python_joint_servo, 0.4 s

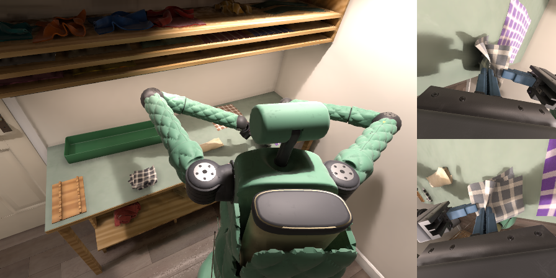R joints 93 54 -104 110 121 -62 -159, 681 -165 109, -23 53 -82, 33 -75 -58, 2. L joints 96 31 -113 121 50 -32 -43, 658 -111 93, 30 -65 -70, 28 -64 72, 2. Torso joints 587. Base. Camera -417 267 1045, 73 -5 -68, -3 -100 4
right.servo_j([1.623, 0.943, -1.811, 1.925, 2.103, -1.086, -2.777])
right.gripper.move(0.002)
left.servo_j([1.679, 0.549, -1.970, 2.117, 0.865, -0.557, -0.750])
left.gripper.move(0.002)
torso.move(0.587)
base.move(0.000, 0.000, 0.000)

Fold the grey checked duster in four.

right.servo_j([1.657, 0.896, -1.860, 1.970, 2.023, -1.043, -2.677])
right.gripper.move(0.004)
left.servo_j([1.605, 0.625, -1.957, 2.159, 0.751, -0.543, -0.737])
left.gripper.move(0.005)
torso.move(0.582)
